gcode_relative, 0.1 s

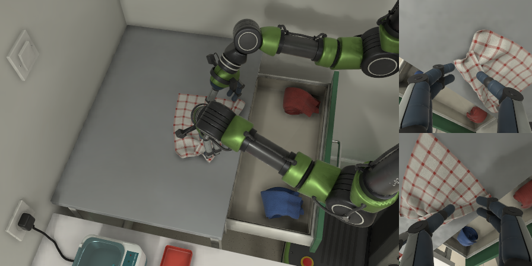R 520 -98 210, 4 0 -100, -60 -80 -2, 39, tips 0 -28 145, 12 28 147, -12 28 146. L 532 55 205, 4 0 -100, 63 -77 3, 40, tips 0 29 145, 12 -28 147, -12 -27 147. Base. Camera 304 627 1277, 20 -48 -85, -96 -28 -7

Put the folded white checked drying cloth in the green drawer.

T1 G91 G1 X21.6 Y-1.7 Z-3.9 A0.1 B0.3 C-2.0 S39.1
T2 G91 G1 X10.8 Y-1.1 Z0.1 A-0.2 B0.6 C3.7 S39.3
